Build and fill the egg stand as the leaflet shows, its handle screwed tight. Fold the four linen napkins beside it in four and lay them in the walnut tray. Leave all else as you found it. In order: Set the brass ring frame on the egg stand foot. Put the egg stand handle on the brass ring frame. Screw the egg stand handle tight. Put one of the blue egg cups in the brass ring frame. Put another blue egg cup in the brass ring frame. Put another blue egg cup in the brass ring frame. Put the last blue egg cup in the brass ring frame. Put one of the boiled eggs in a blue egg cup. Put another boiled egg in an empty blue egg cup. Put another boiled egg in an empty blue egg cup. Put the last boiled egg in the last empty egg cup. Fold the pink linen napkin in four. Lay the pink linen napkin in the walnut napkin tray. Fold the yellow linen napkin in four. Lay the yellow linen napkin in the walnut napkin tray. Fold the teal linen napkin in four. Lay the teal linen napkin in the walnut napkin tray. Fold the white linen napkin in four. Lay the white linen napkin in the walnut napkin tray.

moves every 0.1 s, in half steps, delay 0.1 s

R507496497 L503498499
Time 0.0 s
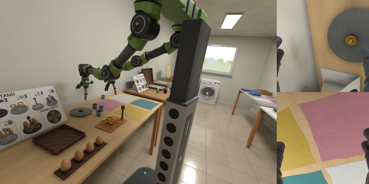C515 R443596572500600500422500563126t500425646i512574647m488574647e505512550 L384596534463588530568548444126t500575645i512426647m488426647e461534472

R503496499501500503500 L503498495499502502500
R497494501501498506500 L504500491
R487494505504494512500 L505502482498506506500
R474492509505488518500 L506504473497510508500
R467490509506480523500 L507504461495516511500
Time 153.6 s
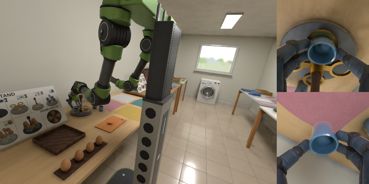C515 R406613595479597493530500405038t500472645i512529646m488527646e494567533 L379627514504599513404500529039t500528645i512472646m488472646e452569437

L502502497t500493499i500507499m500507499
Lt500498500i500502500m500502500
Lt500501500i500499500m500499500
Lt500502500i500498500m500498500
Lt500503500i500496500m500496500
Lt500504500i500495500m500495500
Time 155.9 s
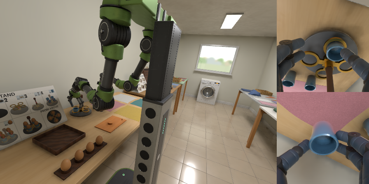C515 R406613595479597493530500405038t500472645i512529646m488527646e494567533 L387616502503599514403500524059t500538645i512462646m488463646e460572429

L559488427498488499500
Rt500509498i500489497 L559488427498488499500
L559490427500486500500
R502496494500498500500 L560492425500486500500
R499498487500496500500 L564496427500484500500
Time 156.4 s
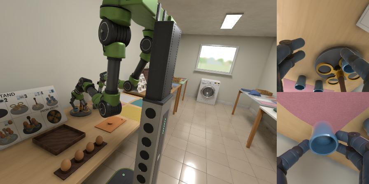C515 R406613595479597493530500405038t500472645i512529646m488527646e494567533 L399614486502599514401500514059t500538645i512462646m488463646e473574415

R496498473500492500500 L565500428498484499500
R491500463500488500500 L567504429498484499500
R489500449499484502500 L567506429498484499500
R487502441499482502500 L567506429500484500500
R486502435500480500500 L567506429500482500500
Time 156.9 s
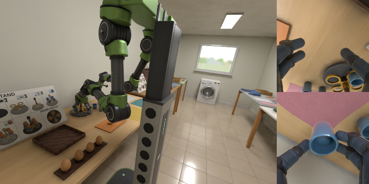C515 R404613588479597492538500407038t500472645i512529646m488527646e495567531 L413614471500599514400500503059t500538645i512462646m488463646e486572401

R484500434500480500500 L566506431500482500500
R483500433500480500500 L566506431500482500500
R484502434500480500500 L566506431500484500500
R484502434500480500500 L566506431500484500500
R484502434499480502500 L567506429498484499500
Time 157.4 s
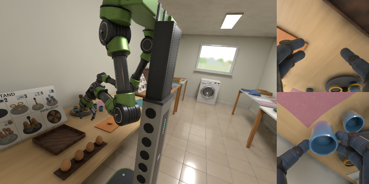C515 R400614575481597489551500414038t500472645i512529646m488527646e497569527 L426616456498599514401500490059t500538645i512462646m488463646e497566385

R484502434499480502500 L567506429498482499500
R484502434499480502500 L569506430500482500500
R484502434500480500500 L567506432500482500500
R484502434500480500500 L567506432500482500500
R484502434500480500500 L567506432499482497500
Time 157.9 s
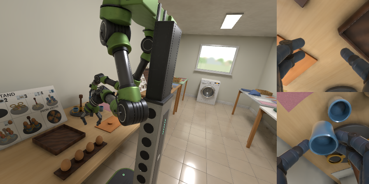C515 R396615561482597486563500422038t500472645i512529646m488527646e497569523 L440617442496599514403500477059t500538645i512462646m488463646e503555366

R485502437500480500500 L566506434501484498500
R485504439500480500500 L561506438500486500500
R486506442499482502500 L555506443500486500500
R486512449497484501500 L546504454498488499500
R489518456497486501500 L537504462498490499500
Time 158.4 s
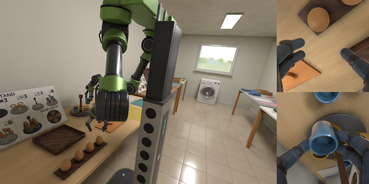C515 R393616547484597484573501432038t500472645i512529646m488527646e497569521 L452618428495599514406500466059t500538645i512462646m488463646e487543345

R491520467500490500500 L529502471498492499500
R496516478500492500500 L523502480
R499510487 L518500488
hold
hold
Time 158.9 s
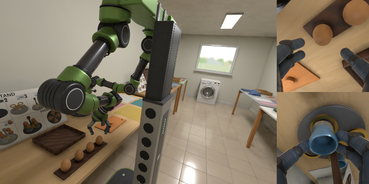C515 R391620542486597482577500437038t500472645i512529646m488527646e496569519 L457619423495599513408500462059t500538645i512462646m488463646e449538345

hold
hold
hold
hold
hold
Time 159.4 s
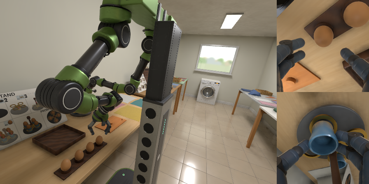C515 R391620541486597482578500437038t500472645i512529646m488527646e496569519 L457619422495599513408500462059t500538645i512462646m488463646e446538346

L503498502
R502498504 L505498503
hold
hold
L503500502
hold
